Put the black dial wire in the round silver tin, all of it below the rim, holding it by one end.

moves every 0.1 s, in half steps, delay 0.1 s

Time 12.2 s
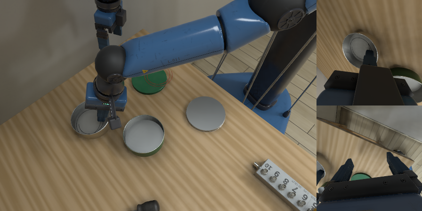C561 R459641386486599492525511596094e535595429 L454650325465593497593535508000e551571340

hold
hold
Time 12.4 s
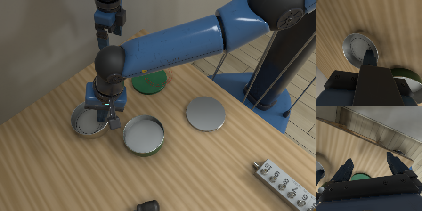C561 R458641386486599492525511596094e535595429 L454650326465593497593536508000e551571340

L500500500500500500510
L502496501500498500508
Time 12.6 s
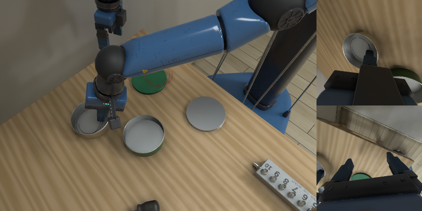C561 R459640386486599492525511596094e535595429 L455650326465593497593536508000e551571340

L506482501
L513466502499500502500
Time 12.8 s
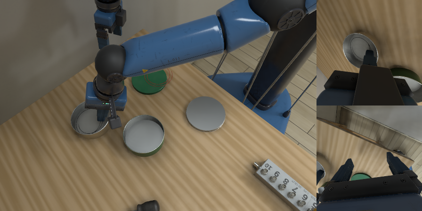C561 R458641386486599492525511596094e535595429 L455649326465593497593536509000e551572340

L521450504500500509500
L529442505498500517540
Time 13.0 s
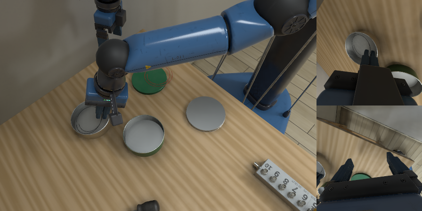C561 R458641386486599492525511596094e535595429 L456645326463593496592537509006e554575341

L536430504497500523540
L538420504497500528540
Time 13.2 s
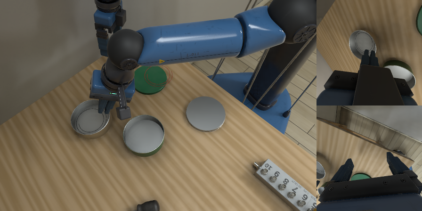C561 R459641386486599492525511596094e535595429 L460638326456590496589544508006e562582342

L540422504497500532540
L540430504496500534540
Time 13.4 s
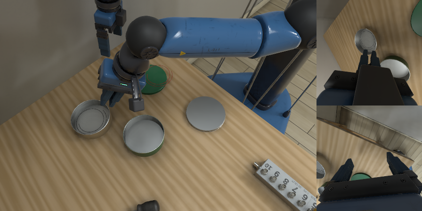C561 R459640386486599492525511596094e535595429 L464628327446584495584554508019e572588343

L535446502496500534531
L524462501497500532500
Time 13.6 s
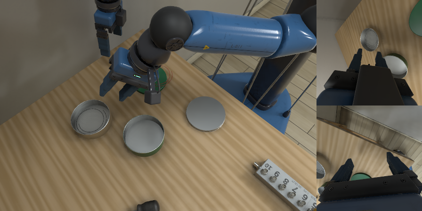C561 R459640386486599492525511596094e535595429 L469621327436576494576565507047e581592345

L513478502497500523500
L504490502499502511500
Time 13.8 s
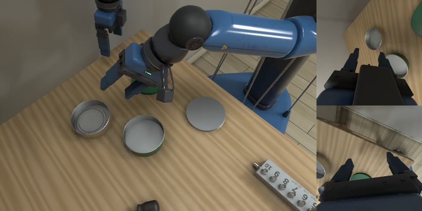C561 R459640386486599492525511596094e535595429 L471618327428569493568573507057e589595346

hold
hold
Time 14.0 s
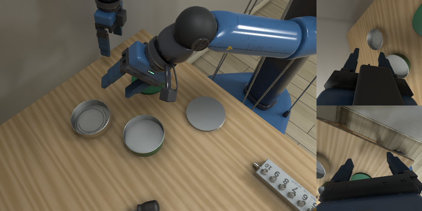C561 R459640386486599492525511596094e535595429 L471617328426567493567574506057e591596346

hold
hold
